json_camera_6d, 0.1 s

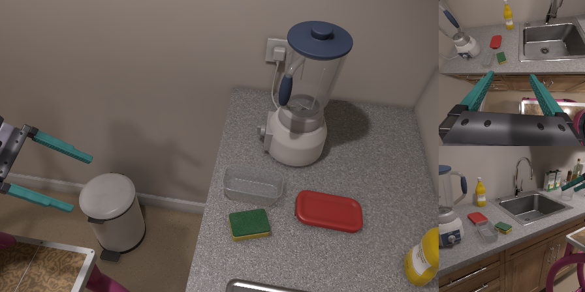R -245 60 612, 76 43 49, -17 86 -48, 80. Camera 830, 1 -66 -75
{"arm": {"position": [-0.245, 0.060, 0.612], "rotation": [0.624, -0.279, -0.730, -0.174, 0.861, -0.478], "gripper": 0.080}}

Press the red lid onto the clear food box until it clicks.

{"arm": {"position": [-0.196, 0.064, 0.632], "rotation": [0.652, -0.281, -0.704, -0.172, 0.850, -0.498], "gripper": 0.040}}
